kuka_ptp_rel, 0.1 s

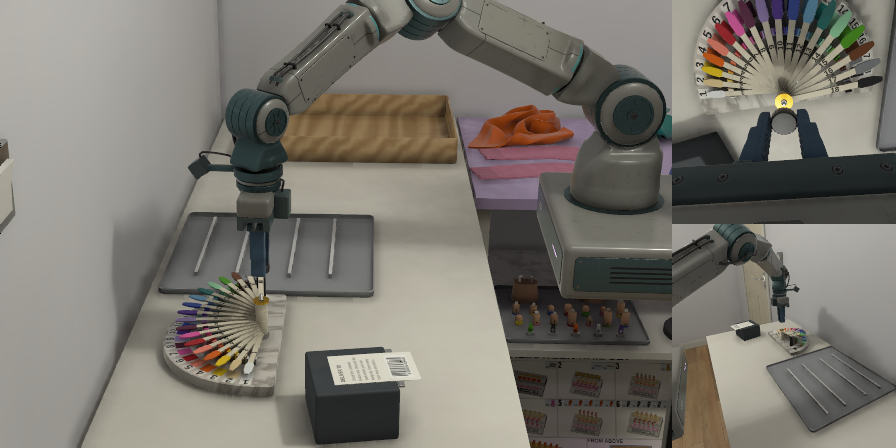R joints -6 58 43 70 -40 66 -128, 624 299 139, 0 0 -100, -3 -100 0, 26. Torso joints 534. Base. Camera 433 1792 806, 5 -93 -37, -100 -5 0

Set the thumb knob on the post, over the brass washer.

PTP_REL {A1 -0.07, A2 0.42, A3 -0.24, A4 0.16, A5 -0.20, A6 -0.57, A7 0.12}
GRIP(0.0)
